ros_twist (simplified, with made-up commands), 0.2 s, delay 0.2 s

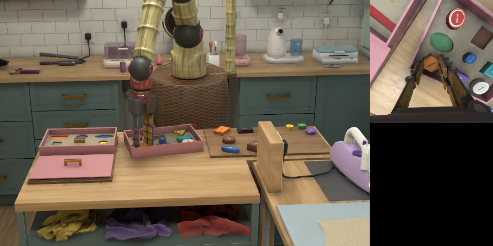R 593 -170 46, -1 0 -100, -71 70 0, 39. Camera 2557 -10 829, -94 0 -34, 0 100 -1

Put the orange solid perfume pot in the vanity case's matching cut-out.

twist: {linear: {x: 0.000, y: -0.001, z: -0.003}, angular: {x: 0.00, y: 0.00, z: 0.00}}
gripper: {position: 0.054}
